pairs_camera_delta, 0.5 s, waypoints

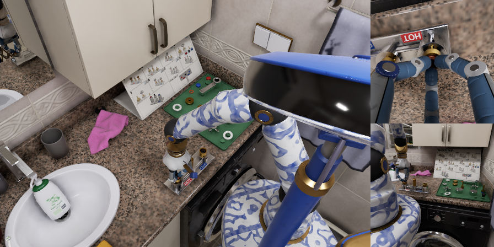R -30 181 1143, -2 64 77, -99 10 -10, 7, tips 0 -10 145, 11 6 145, -11 5 145. Base. Camera 1071, 1 -64 -77

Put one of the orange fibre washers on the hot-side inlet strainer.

position x=+0 y=+0 z=+0 grip=+14 thumb thumb_x=+0 thumb_y=-8 thumb_z=+2 index index_x=+6 index_y=+4 index_z=+2 middle middle_x=-6 middle_y=+5 middle_z=+2 | base forward=+0 left=+0 turn_left=+0.0
